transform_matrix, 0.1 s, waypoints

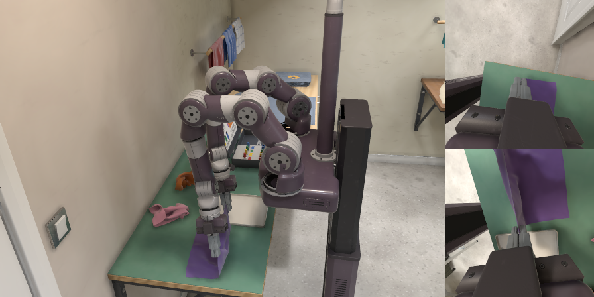R 286 9 126, -18 20 -96, 98 3 -17, 6. L 267 259 127, -16 33 -93, 99 3 -16, 2. Base. Camera -45 1204 1040, 24 -85 -47, -97 -24 -6
right matrix: 0.002 0.984 -0.178 0.286 0.978 0.035 0.204 0.009 0.207 -0.174 -0.963 0.126; gripper: 0.006
left matrix: 0.024 0.986 -0.163 0.267 0.943 0.032 0.331 0.259 0.332 -0.162 -0.929 0.127; gripper: 0.002
base: 0.000 0.000 0.000

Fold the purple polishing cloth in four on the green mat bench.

right matrix: 0.023 0.968 -0.251 0.326 0.979 0.029 0.202 0.008 0.202 -0.250 -0.947 0.112; gripper: 0.000
left matrix: 0.054 0.971 -0.232 0.299 0.940 0.029 0.340 0.263 0.337 -0.236 -0.911 0.114; gripper: 0.005
base: 0.000 0.001 0.000
